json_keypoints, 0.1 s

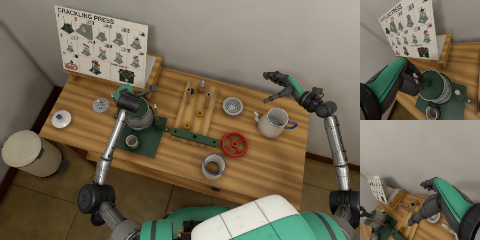R 590 -217 323, 16 89 -43, 98 -18 1, 96, tips 15 -12 123, 21 106 124, 4 106 125, -13 107 122, -28 104 102. L 600 313 240, 4 -7 -100, -90 -43 0, 7, tips 15 -31 124, 15 -61 125, 6 -45 63, -10 -43 56, -22 -42 51. Base. Camera 92 147 1202, 39 -2 -92, -5 -100 0
{"right": {"points": [570.5, -323.7, 374.6, 532.9, -206.7, 322.9, 647.0, -227.3, 323.6], "thumb": [15.0, -12.1, 123.1], "index": [21.1, 105.7, 124.2], "middle": [4.0, 106.3, 125.3], "ring": [-12.5, 106.7, 121.6], "little": [-28.1, 104.4, 102.2]}, "left": {"points": [595.8, 321.7, 359.2, 588.2, 307.2, 239.6, 612.3, 318.8, 239.6], "thumb": [15.0, -31.2, 123.7], "index": [15.5, -60.7, 125.3], "middle": [6.4, -45.2, 62.6], "ring": [-10.3, -43.2, 55.7], "little": [-22.1, -42.1, 51.1]}, "base": [0.0, 0.0, 0.000]}

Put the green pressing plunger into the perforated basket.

{"right": {"points": [569.4, -324.4, 375.0, 531.9, -207.4, 323.3, 646.1, -228.0, 324.1]}, "left": {"points": [595.0, 321.8, 351.8, 590.5, 308.7, 232.1, 608.5, 317.4, 232.2], "thumb": [19.1, -61.9, 110.1], "index": [21.6, -29.8, 110.3], "middle": [6.4, -45.2, 62.5], "ring": [-10.4, -43.5, 55.4], "little": [-21.3, -41.3, 50.9]}, "base": [0.1, -0.1, 0.000]}
